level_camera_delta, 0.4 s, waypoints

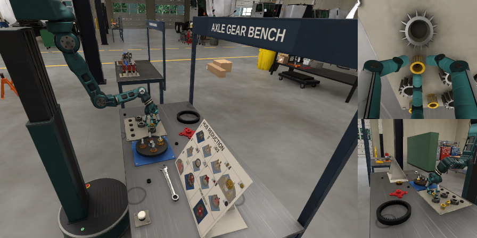R -181 681 1146, 0 100 0, -94 0 35, 37, tips 0 -27 152, 23 13 152, -23 13 152. Base. Camera 708, 1 49 87, 100 -2 0

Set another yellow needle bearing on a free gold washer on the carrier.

R500499500500500500490t500505500i496498500m504498500
